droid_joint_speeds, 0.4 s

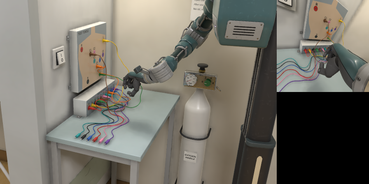R joints 18 51 -72 116 -24 -92 132, 428 -232 149, 45 -6 -89, 55 -77 33, 12, tips 17 28 107, 17 66 108, 6 44 74, -10 40 66, -21 39 59. Torso joints 902. Base. Camera 222 1074 656, 11 -93 -36, -99 -13 4

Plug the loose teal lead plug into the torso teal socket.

[0.22, -0.13, -0.13, -0.03, 0.15, 0.50, -0.41, 0.54, -0.004, -0.046, 0.039, -0.003, 0.046, 0.041, 0.000, 0.000, 0.000, 0.000, 0.000, 0.000, 0.000, 0.000, 0.000, 0.000, 0.000, 0.000, 0.000]
